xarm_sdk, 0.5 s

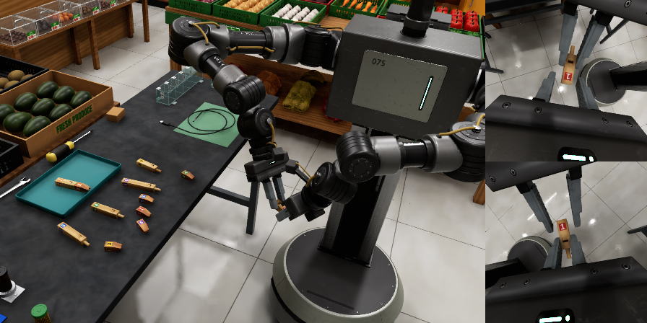R 484 -193 119, 28 48 -83, 87 -50 0, 17. L 505 -158 116, -28 -47 -84, -86 50 0, 40. Camera 1297 2 843, -76 -28 -59, -39 92 7
right.set_servo_cartesian([484.3, -193.1, 118.9, 179.9, -33.5, 60.1])
right.set_gripper_position(131)
left.set_servo_cartesian([505.2, -157.7, 115.5, 179.7, -32.9, -120.0])
left.set_gripper_position(309)

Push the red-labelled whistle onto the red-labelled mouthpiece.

right.set_servo_cartesian([484.4, -193.0, 118.8, 179.9, -33.5, 60.1])
right.set_gripper_position(0)
left.set_servo_cartesian([504.9, -157.4, 115.7, 179.7, -32.9, -119.9])
left.set_gripper_position(0)
